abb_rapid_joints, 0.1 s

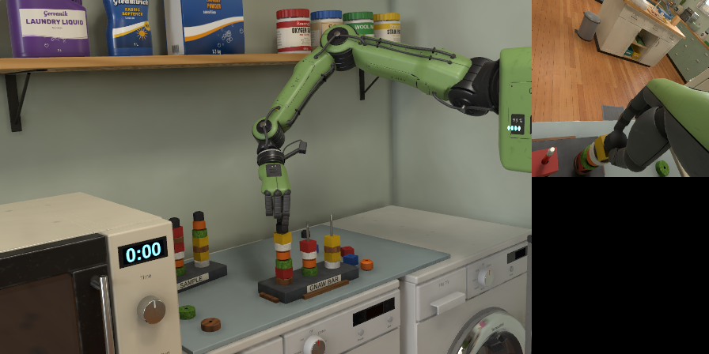R joints -47 123 91 39 72, 464 -373 180, 0 0 -100, 44 90 0, 12, tips 12 27 124, 18 64 125, 7 44 70, -10 41 62. Torso joints 773. Base. Camera 1114 745 508, -47 -86 -17, -87 49 -5
MoveAbsJ [-46.6,123.3,91.0,39.4,72.2], vmax, fine, tool0;
g_MoveTo 11.9;
Set_thumb [11.6,26.8,124.1];
Set_index [18.3,63.6,125.3];
Set_middle [6.5,43.8,70.1];
Set_ring [-10.3,41.3,62.4];
Set_torso [772.8];
Set_base [0.0,0.0,0.0];

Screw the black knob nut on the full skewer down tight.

MoveAbsJ [-46.5,123.3,91.1,39.4,72.2], vmax, fine, tool0;
g_MoveTo 12.9;
Set_thumb [13.6,24.8,124.1];
Set_index [17.3,65.6,125.3];
Set_middle [6.5,43.7,70.2];
Set_ring [-10.3,41.3,62.5];
